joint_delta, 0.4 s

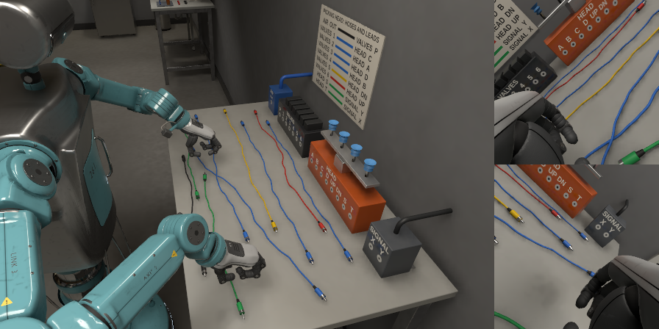R joints 39 80 -42 130 48 -63 54, 444 -336 69, 0 1 -100, 100 0 0, 11, tips 17 28 107, 17 66 108, 7 44 74. L joints 52 39 -56 134 27 -102 66, 438 144 69, 1 0 -100, -100 1 -1, 11, tips 18 -28 106, 17 -65 108, 6 -44 74. Torso joints 283. Base. Camera 346 -772 716, 20 78 -60, 97 -25 0

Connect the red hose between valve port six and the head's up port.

R568426474495491415499498t500501499i500499499m500500500 L461686603485624658406499t500499500i500501500m500500500 T501 B500500500
